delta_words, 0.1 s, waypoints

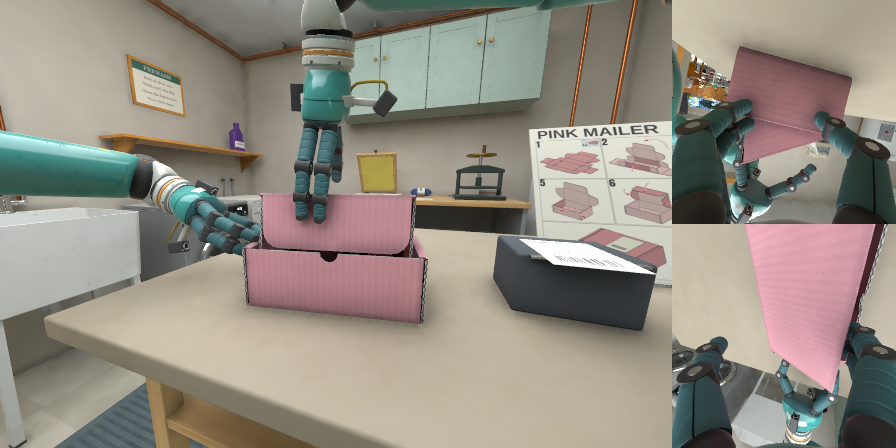R -15 13 361, -4 95 32, -22 31 -93, 126, tips 0 -73 145, 12 73 147, -12 73 146. L -118 91 366, 89 41 -22, 15 19 97, 67, tips 0 43 145, 12 -42 147, -12 -41 147. Base. Head -4 10. Camera 161, 0 18 98, 100 0 0

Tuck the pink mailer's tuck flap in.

R left 2 down 22 near 8 tipaway 7 cw 1 tipright 1 close 14t500499500i500491503m500494503 L left 2 down 14 tipaway 2 cw 1 tipleft 2 close 2t500502500i500500500m500505500 B500500500 E501500
